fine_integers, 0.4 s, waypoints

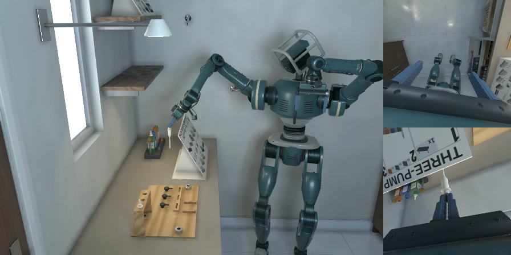R 393 -644 1102, 5 -60 -80, 100 8 0, 5. L 411 68 1261, 0 0 -100, 0 -100 0, 110. Base. Camera 1931 30 1683, -89 -32 -34, -33 94 -1
39287,-64382,110167,17712,19164,-5886,538,41143,6799,126059,31406,32,14,11000,0,0,0

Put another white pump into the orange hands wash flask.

27635,-73182,109782,17664,19196,-5949,0,41136,6778,126060,31409,28,14,11000,-39,9,0
